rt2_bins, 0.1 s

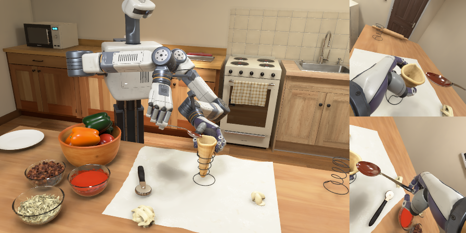R 679 -61 228, -8 -24 -97, 99 -13 -5, 2, tips 18 34 106, 18 60 108, 6 43 74, -10 40 66, -22 39 60. L 687 116 136, 75 -51 -43, -57 -82 0, 59, tips 15 -10 124, 24 -83 126, 6 -83 125, -10 -41 63, -21 -39 57. Base. Camera 1497 -317 609, -87 33 -37, 34 94 3

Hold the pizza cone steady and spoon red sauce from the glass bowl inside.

0 124 109 125 133 129 127 251 128 128 128 128 128 128 128 128 128 128 128 128 128 128 128 128 128 128 128 128 128 139 128 128 128 128 128 128 128 128 128 128 128 128 128 128 128 128 128 128
